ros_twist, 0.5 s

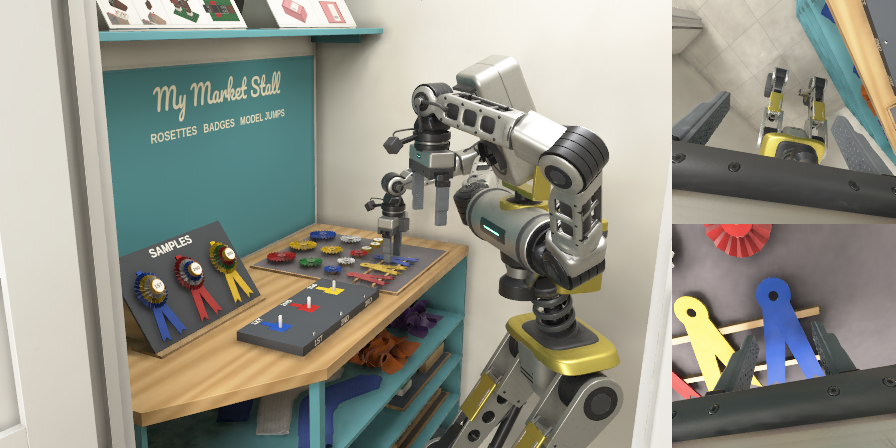R 176 -489 890, 0 0 -100, -67 -75 0, 58. L 314 135 1191, 0 0 -100, 0 -100 0, 110. Base. Camera 789 1346 1533, -23 -93 -27, -97 24 0

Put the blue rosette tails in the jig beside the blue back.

right_twist: {linear: {x: 0.001, y: 0.000, z: -0.003}, angular: {x: 0.00, y: 0.00, z: 0.00}}
right_gripper: {position: 0.045}
left_twist: {linear: {x: 0.000, y: 0.000, z: 0.000}, angular: {x: 0.00, y: 0.00, z: 0.00}}
left_gripper: {position: 0.110}
cmd_vel: {linear: {x: 0.000, y: 0.000}, angular: {z: 0.000}}
